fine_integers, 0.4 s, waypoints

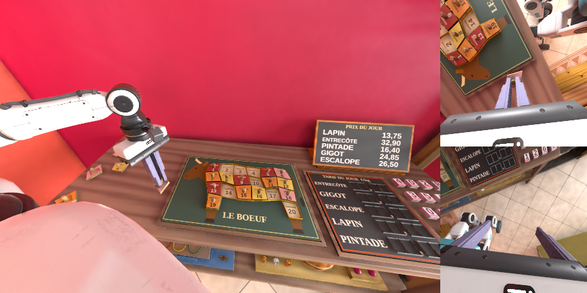R 335 -382 269, 0 0 -100, 0 -100 0, 128. L 279 391 90, 0 -8 -100, -99 -14 1, 11. Base. Head 36 38. Camera 140 51 469, 64 46 -62, 59 -81 0
33514,-38222,26892,31407,-25,7,12800,27860,39113,9033,23248,-20263,793,1148,0,0,0,6276,6631

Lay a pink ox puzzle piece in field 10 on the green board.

33510,-38222,26900,31415,-24,3,12800,38000,28802,8913,25197,-17875,984,49,-2,-3,-1,6256,6630
